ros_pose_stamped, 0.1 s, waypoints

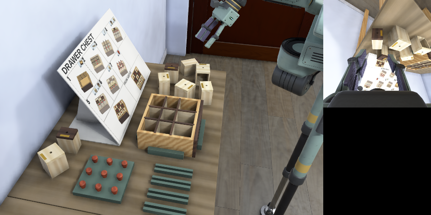R 578 -80 142, 41 45 -79, -75 66 -1, 54. Base. Camera 211 954 720, 36 -67 -65, -88 -48 0
pose: {position: {x: 0.5775, y: -0.0805, z: 0.1420}, orientation: {x: -0.390, y: 0.862, z: 0.129, w: 0.298}}
gripper: {position: 0.0540}
base: {forward: 0.0000, left: 0.0000, turn_left: 0.000}

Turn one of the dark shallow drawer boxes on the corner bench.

pose: {position: {x: 0.5777, y: -0.0817, z: 0.0946}, orientation: {x: -0.387, y: 0.863, z: 0.129, w: 0.296}}
base: {forward: 0.0001, left: 0.0002, turn_left: 0.000}
